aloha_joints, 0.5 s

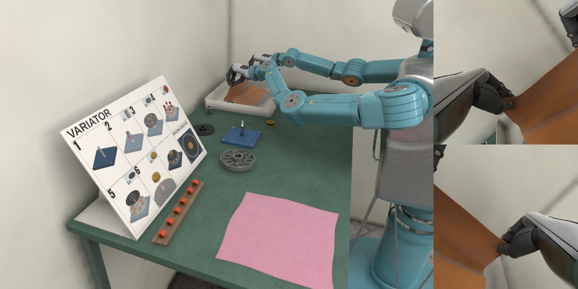R joints 86 7 -40 40 18 -29 19, 874 -147 109, 60 4 -80, 78 16 60, 0, tips 14 38 125, 22 49 125, 3 47 126. L joints 84 -1 -52 51 -9 -53 66, 830 48 109, 60 -3 -80, -79 -15 -59, 0, tips 15 -37 125, 24 -49 125, 5 -47 125. Torso joints 159. Base. Camera -34 1073 565, 59 -63 -50, -73 -68 0
[1.466, -0.017, -0.907, 0.898, -0.159, -0.919, 1.145, 0.00, 0.015, -0.037, 0.125, 0.024, -0.049, 0.125, 0.005, -0.047, 0.125, 1.492, 0.122, -0.691, 0.705, 0.308, -0.504, 0.333, 0.00, 0.014, 0.038, 0.125, 0.022, 0.049, 0.125, 0.003, 0.047, 0.126, 0.159, 0.000, 0.000, 0.000]

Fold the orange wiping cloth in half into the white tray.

[1.406, 0.012, -0.892, 1.051, -0.099, -1.052, 1.094, 0.00, 0.017, -0.056, 0.118, 0.020, -0.037, 0.120, 0.004, -0.043, 0.123, 1.408, 0.201, -0.689, 0.933, 0.324, -0.694, 0.348, 0.00, 0.016, 0.057, 0.118, 0.020, 0.038, 0.121, 0.004, 0.042, 0.123, 0.159, 0.000, 0.000, 0.000]
